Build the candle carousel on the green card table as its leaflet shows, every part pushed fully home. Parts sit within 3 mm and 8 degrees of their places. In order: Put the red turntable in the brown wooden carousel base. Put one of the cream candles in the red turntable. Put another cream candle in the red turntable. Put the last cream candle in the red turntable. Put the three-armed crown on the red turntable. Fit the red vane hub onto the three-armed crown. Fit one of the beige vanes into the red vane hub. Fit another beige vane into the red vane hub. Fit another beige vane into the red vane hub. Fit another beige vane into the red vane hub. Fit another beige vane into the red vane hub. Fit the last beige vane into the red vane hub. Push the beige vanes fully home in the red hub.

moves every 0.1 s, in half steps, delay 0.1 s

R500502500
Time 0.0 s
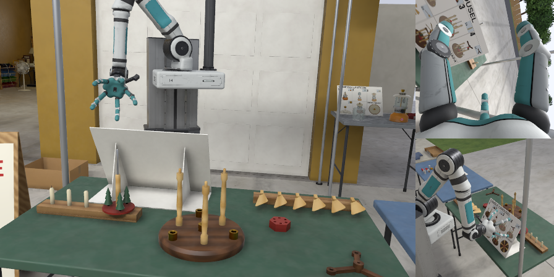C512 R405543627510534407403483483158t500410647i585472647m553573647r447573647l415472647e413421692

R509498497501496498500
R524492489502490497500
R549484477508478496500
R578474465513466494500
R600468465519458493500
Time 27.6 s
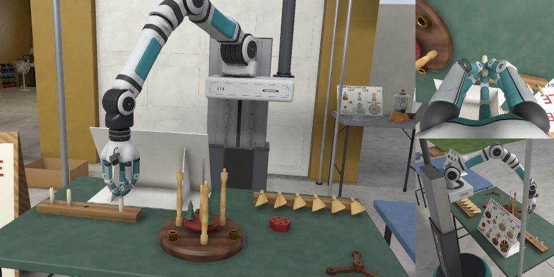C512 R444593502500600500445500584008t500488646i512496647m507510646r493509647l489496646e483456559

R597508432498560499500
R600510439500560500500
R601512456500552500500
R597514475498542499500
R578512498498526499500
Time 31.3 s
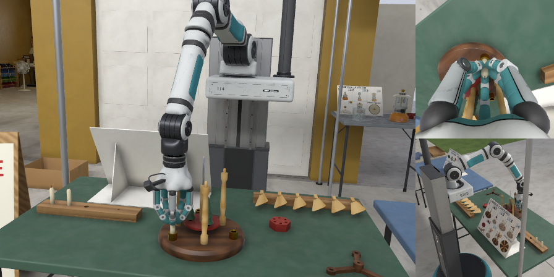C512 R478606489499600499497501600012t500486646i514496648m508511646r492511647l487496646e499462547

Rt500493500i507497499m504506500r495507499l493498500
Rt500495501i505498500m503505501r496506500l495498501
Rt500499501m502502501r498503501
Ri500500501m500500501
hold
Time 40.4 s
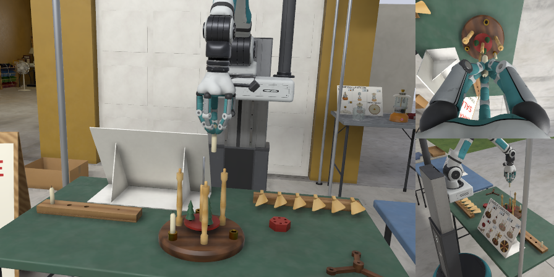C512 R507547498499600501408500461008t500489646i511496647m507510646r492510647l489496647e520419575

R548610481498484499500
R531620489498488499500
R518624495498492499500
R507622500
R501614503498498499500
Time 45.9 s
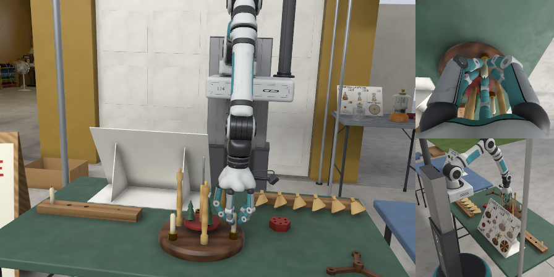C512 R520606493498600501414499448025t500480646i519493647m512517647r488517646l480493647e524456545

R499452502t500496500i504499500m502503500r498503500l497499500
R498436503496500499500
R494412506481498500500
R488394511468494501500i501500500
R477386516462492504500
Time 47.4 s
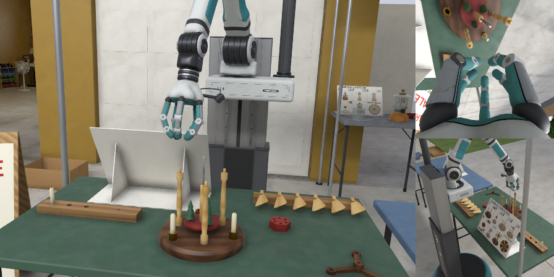C512 R474552509488596473433473431032t500476646i523493647m514519647r486519646l478493647e508415586

R384530541507488512500
R387538541507486512500
R387542541507486512500
R390544540507488512500
R390546540507488512500
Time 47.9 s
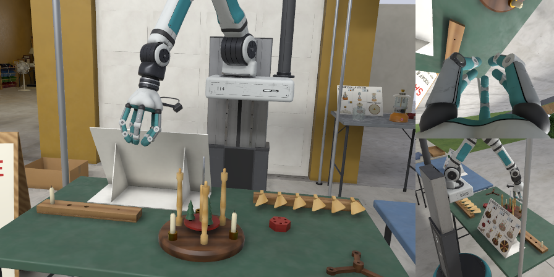C512 R443561520482596477445471422032t500476646i523493647m514519647r486519646l478493647e492422584

R390548540508488510500
R390548540508488510500
R393548540506488509500
R393550540506488509500
R393552540508488510500
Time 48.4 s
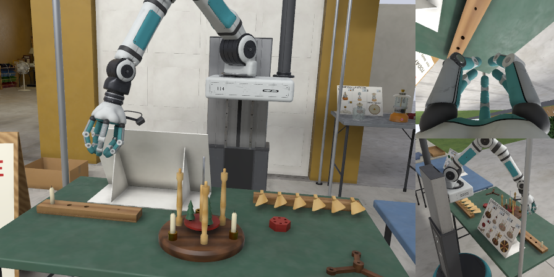C512 R413573531477595480457472414032t500476646i523493647m514519647r486519646l478493647e474435583

R394554538509486508500
R400552535512488496500
R407550532518490483500
R420546527519492479500
R438544522516496479500
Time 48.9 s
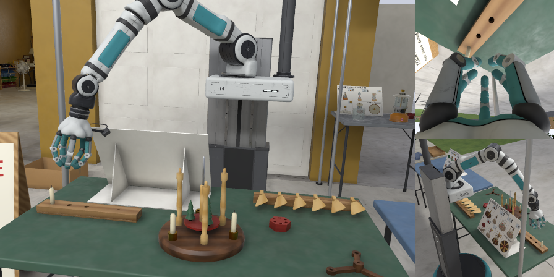C512 R388586540482598488466482407032t500476646i523493647m514519647r486519646l478493647e460452585

R447540518513498480500
R456540516511498483500
R466540511507498490500
R478534507503500495500
R491518503
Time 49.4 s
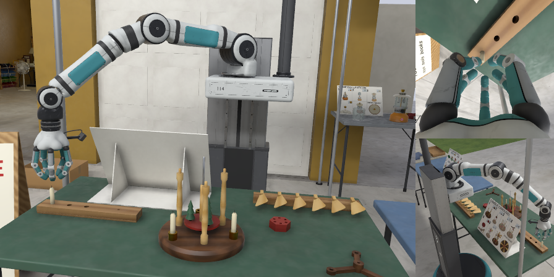C512 R374598545500600500468500405032t500476646i523493647m514519647r486519646l478493647e450483585

hold
R503500499
hold
hold
hold
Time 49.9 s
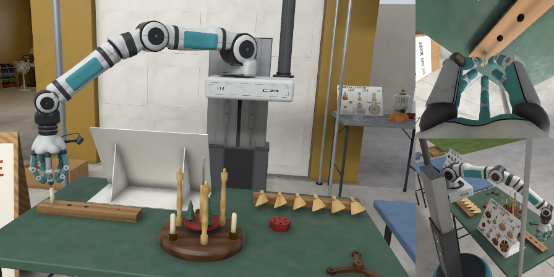C512 R373600546500600500467500405032t500476646i523493647m514519647r486519646l478493647e450483585

hold
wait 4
R503512502
R503524502
R501536503
R499540502
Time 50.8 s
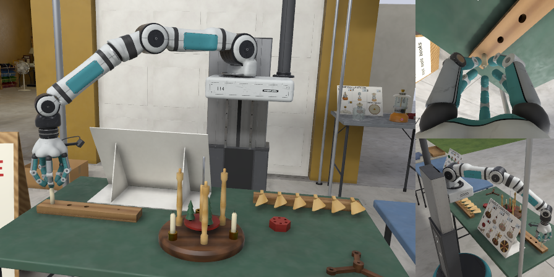C512 R373604546500600500467500405032t500476646i523493647m514519647r486519646l478493647e449487585

R501538503
R502528501
R502514501
hold
hold
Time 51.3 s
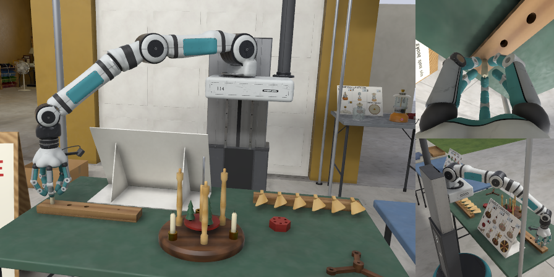C512 R373611546500600500467500405032t500476646i523493647m514519647r486519646l478493647e449493585

Rt500503500i496501500m498497500r502497500l504502500
Rt500505500i495502500m497495500r503496500l506502500
Ri495502499l506502499
Rt500505500i494502499m496495499r503496500l506502499
Rt500505500i495501500m496495500r503496500l506502500
Rt500505500i496501500r503496500
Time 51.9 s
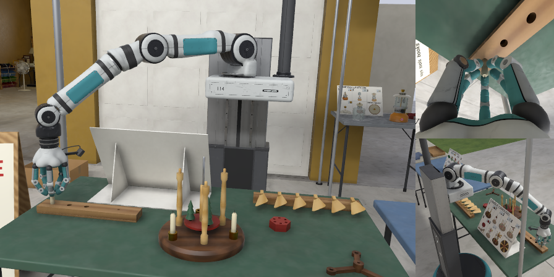C512 R373610546500600500467500405019t500482647i516495646m510514647r489515647l485495647e449493585

Rt500505500i495501500m497496500r503496500l505502500
Rt500505500i495502500r503496500l502501499
Rt500505500i495502500m499499499l501500499
Rt500503498i495502497m495494496r504495497l508502496
Rt500509493i486504490m490486490r509487490l517505490
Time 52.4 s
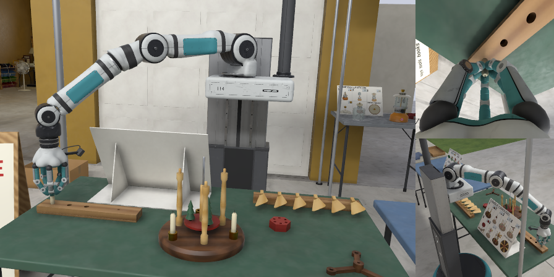C512 R373610546500600500467500405011t500488648i512496648m509512648r492512648l487496648e449493585

Rt500515489i479506484m485479483r514480483l524508483
Rt500516489i477507483m484479482r515480482l524509482
Ri478508484m485480483r514481484l524509483
hold
hold
R500486500t500515491i478507484l523509484
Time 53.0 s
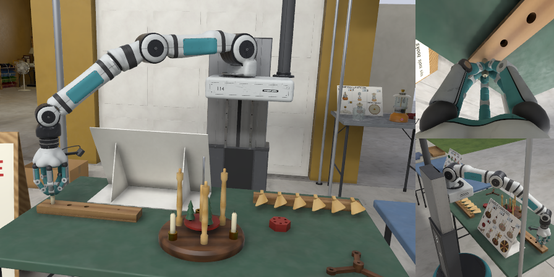C512 R373611546500600500467500405008t500489646i511496646m508510647r493510646l489496646e449493585

R503468499
R513448499500498500500
R530440498
R557442494500494500500
R581450489500490500500
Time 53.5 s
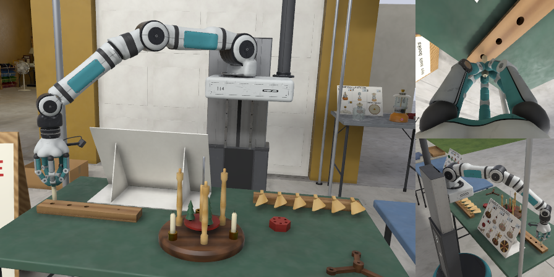C512 R376601545500600500468500405008t500489646i511496646m508510647r493510646l489496647e450481585

R601456485500486500500
R615462485501482498500
R622468485501478498500
R625472484501478498500
R625476484501478498500m484481484
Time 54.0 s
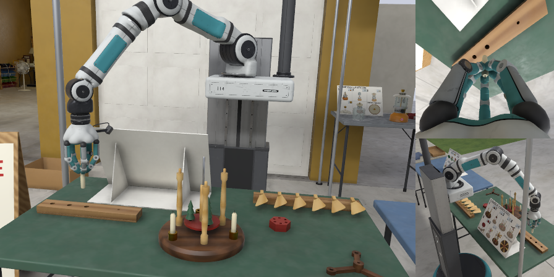C512 R407588541499600500485500401008t500489646i511496646m508510647r493510646l489496647e465449580

R625480484501478498500
R626482482499478497500
R626484482499478497500
R626486482501478498500
R626490482501478498500
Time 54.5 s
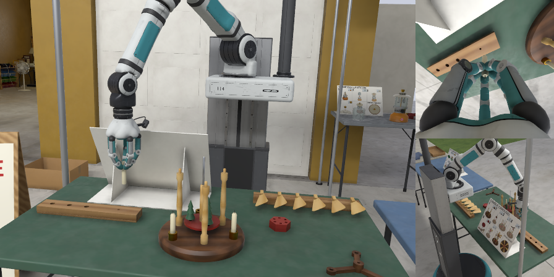C512 R438583536500600500504500400008t500489646i511496646m508510647r493510646l489496647e479436577

R625494484498478499500
R625498484498478499500
R626508482501478498500
R625518481501478498500
R614536484499482497500
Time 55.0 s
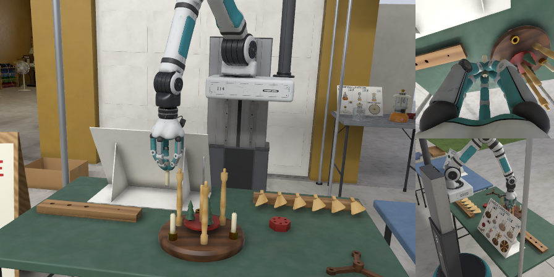C512 R473582531500600500525500403008t500489646i511496646m508510647r493510646l489496647e496429571

R599556488499486497500
R570564491498490499500
R537560495
R512542500
R502518501i478508484r515481484
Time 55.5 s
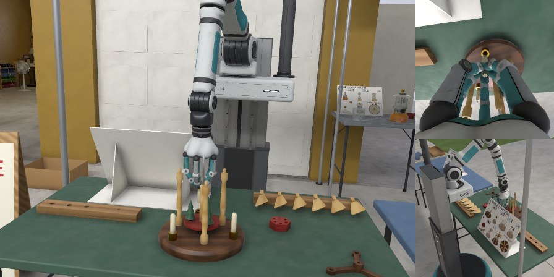C512 R496595528500600500536500407008t500489646i511496646m508510647r493510646l489496647e506437560

hold
hold
hold
hold
hold
R496502502
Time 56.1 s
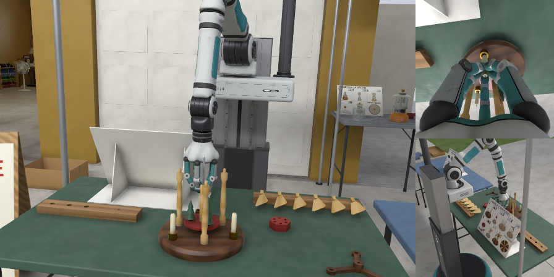C512 R496598528500600500536500407008t500489646i511496646m508510647r493510646l489496647e506438558

hold
hold
Rm483481483r515481483l522509484
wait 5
R501506503
R501512503498498499500
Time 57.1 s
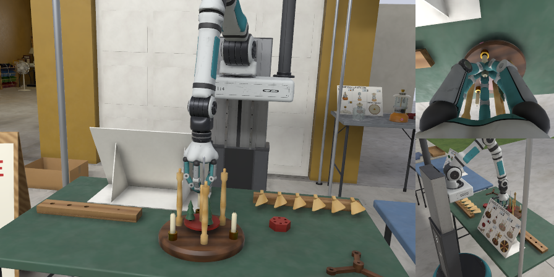C512 R496598528500600500536500407008t500489646i511496646m508510647r493510646l489496647e505439558

R500514500
R498510499
R498508496
R499510497
R499514502
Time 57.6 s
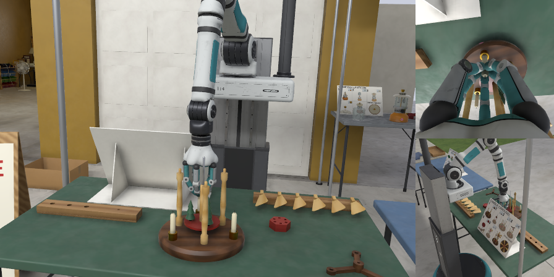C512 R495601528501600499537499407008t500489646i511496646m508510647r493510646l489496647e505441557

R499516504
R501518503
R501518503
R501516503
R499512502
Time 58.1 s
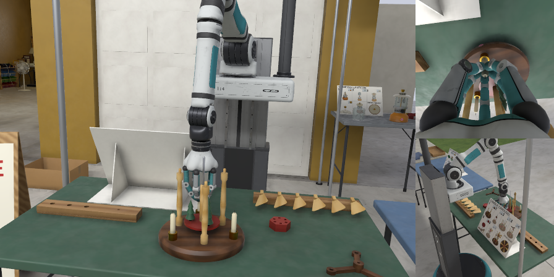C512 R495605528501600499537499407008t500489646i511496646m508510647r493510646l489496647e504444555

Rm483482484l521510485
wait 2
Rt500507496i488504493m491490493r508490493l511505494
Rt500499500i499500500m500499500r500499500l501500500
Ri501500500m501500500r500501500l499500500
Rm500501500
Rt500500499i500500499m500501499r500500499l500500499
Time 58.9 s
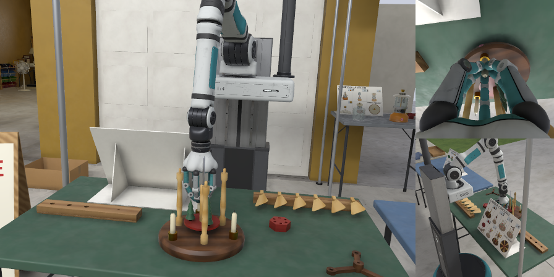C512 R495605528501600499537499407012t500487646i513496647m509511647r492512647l487496647e504445554

Rt500499499i501500499r500500499l499500499
Rt500495499i504498499m502504499r497504499l495498499
Rt500492501i507498500m503506500r496505500l493497500
Rt500494501i505498501m503504500l494498500
Rt500498501i503499501m501502500r499502500l497499500
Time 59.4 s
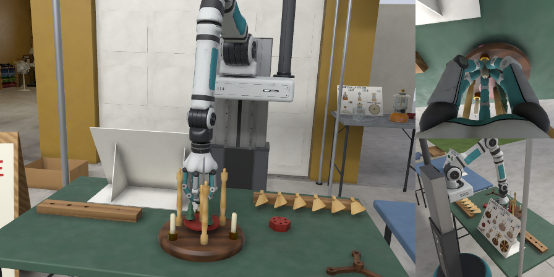C512 R495606528501600499537499407022t500481646i517494646m511516646r489515646l482494646e504445554

hold
hold
R500486500
R500470500
R500454500
R501438503t500497500i502499500m502502500r498502500l498500500
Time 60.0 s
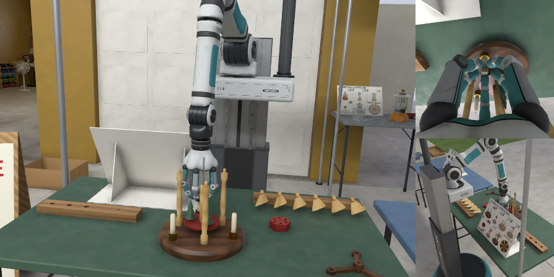C512 R495601528501600499536499407024t500480646i519494646m512516646r488516646l481494646e505440557

R501414503497500501500t500494500i506498500m504504500r496505500l495498500
R504394501494498501500t500491500i509497500m505507500r495507500l492497500
R520388492484492506500t500491501i509497501m505507501r495507501l492497501
R542396480475484510500
R571424465470476509500t500498500i503499500m502503500
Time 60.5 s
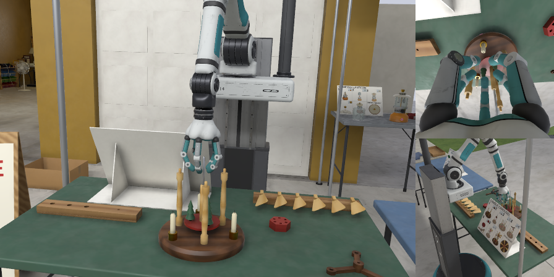C512 R498575526497599490541491409042t500470647i528491647m517523647r483523646l473491646e514419576

R591454452471470507500
R601482444482466505500l499500500
R604502439493466503500
R607520439497466501500
R606530440497466501500
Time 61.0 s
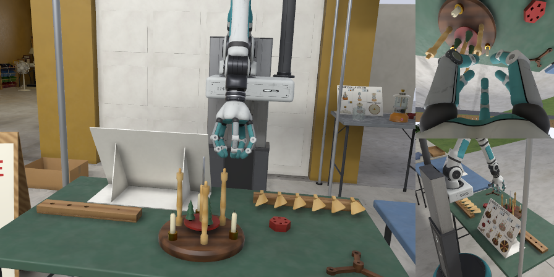C512 R521566513497596472563480425045t500470647i529490646m518525646r482525647l471490647e525417578

R605536442499466502500
R604542444499464502500
R601546444498464503500
R599548443496466502500
R601550444496466502500
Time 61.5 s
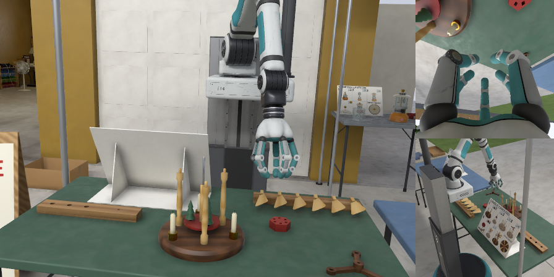C512 R549576497504596472585482450045t500470647i529490646m518525646r482525647l471490647e538428565

R598550445496466502500
R597552447495466504500
R594554447497466505500
R588552450509468508500
R581550453519472510500
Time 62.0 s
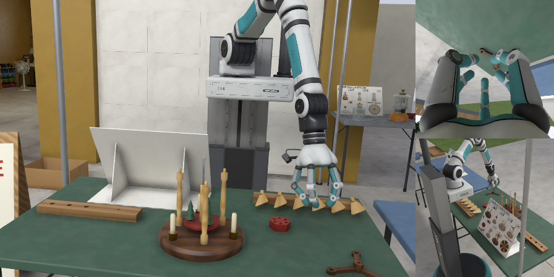C512 R577589481509595471597485480045t500470647i529490646m518525646r482525647l471490647e552446554

R567548460522478510500
R551542469522486510500
R543538475521490509500
R539538478519492508500
R528540483514494504500
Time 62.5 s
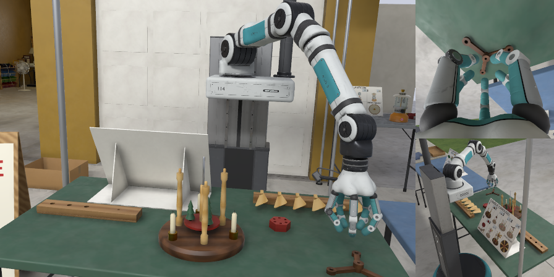C512 R595603471502600495600498497045t500470647i529490646m518525646r482525647l471490647e563478545

R519538489508496503500
R510524495
R503510499
hold
hold
